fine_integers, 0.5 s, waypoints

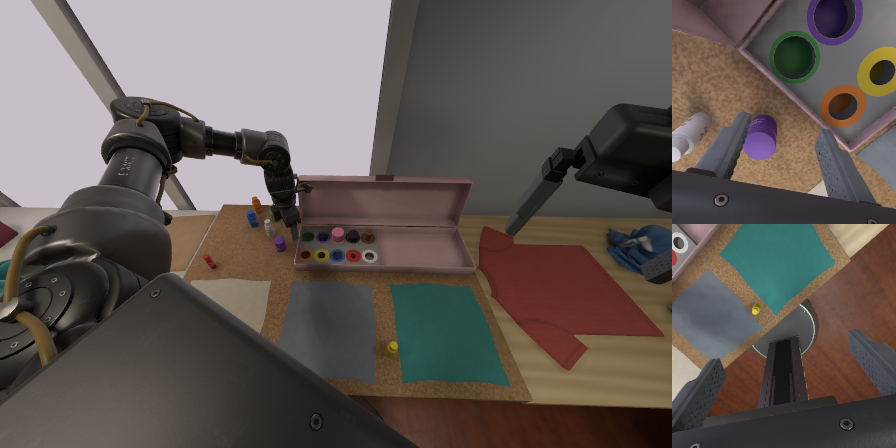R 371 -109 1279, 0 0 -100, 0 -100 0, 110. L 478 421 897, 0 0 -100, -52 -86 0, 59. Base. Head 30 47. Camera 120 40 1462, 59 34 -73, 50 -87 0
37133,-10928,127901,-31390,-8,3,11000,47805,42125,89713,30258,-8445,48,5903,0,0,0,5245,8194

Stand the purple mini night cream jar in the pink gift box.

37098,-10893,127926,-31397,-12,-11,11000,44609,46053,85713,30326,-8471,9,6203,16,0,-3,5235,8213
